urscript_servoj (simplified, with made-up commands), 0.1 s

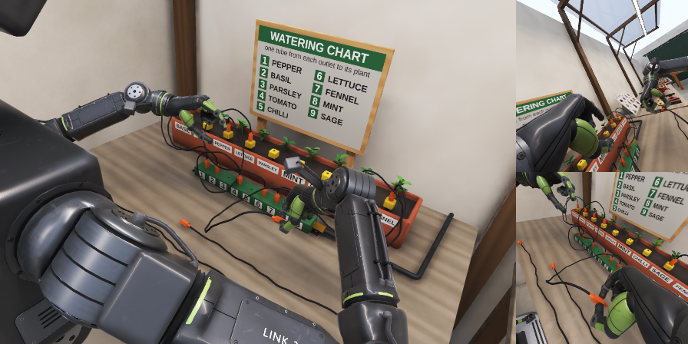R joints 41 60 -35 108 91 -70 14, 438 -210 153, -29 35 -89, 86 50 -8, 4, tips 19 29 107, 20 52 108, 6 45 62, -10 42 56, -22 42 51. L joints 42 39 -35 101 110 -41 -37, 511 48 253, 16 -75 -64, -38 55 -74, 22, tips 15 -21 125, 15 -73 125, 6 -43 75, -10 -40 66, -22 -39 59. Torso joints 414. Base. Camera -79 -469 664, 70 45 -56, 58 -81 8
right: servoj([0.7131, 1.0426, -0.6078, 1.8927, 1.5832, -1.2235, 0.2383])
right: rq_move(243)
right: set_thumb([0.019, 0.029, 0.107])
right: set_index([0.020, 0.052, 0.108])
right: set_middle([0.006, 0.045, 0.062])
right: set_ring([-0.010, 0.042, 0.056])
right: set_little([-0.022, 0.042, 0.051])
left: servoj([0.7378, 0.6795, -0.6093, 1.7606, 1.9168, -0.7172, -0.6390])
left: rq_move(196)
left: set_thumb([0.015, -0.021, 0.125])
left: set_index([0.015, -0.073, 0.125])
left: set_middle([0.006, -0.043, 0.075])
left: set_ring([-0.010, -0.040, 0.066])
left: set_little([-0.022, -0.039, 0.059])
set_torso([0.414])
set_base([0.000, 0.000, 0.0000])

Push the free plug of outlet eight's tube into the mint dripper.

right: servoj([0.8011, 0.8911, -0.6505, 1.8339, 1.5864, -1.2775, 0.2653])
right: rq_move(255)
right: set_thumb([0.018, 0.031, 0.104])
right: set_index([0.021, 0.043, 0.103])
right: set_ring([-0.011, 0.043, 0.056])
right: set_little([-0.021, 0.041, 0.051])
left: servoj([0.7372, 0.6800, -0.6087, 1.7616, 1.9174, -0.7171, -0.6389])
left: set_middle([0.007, -0.044, 0.074])
left: set_ring([-0.010, -0.041, 0.066])
left: set_little([-0.021, -0.039, 0.059])
set_base([0.000, 0.000, -0.0001])
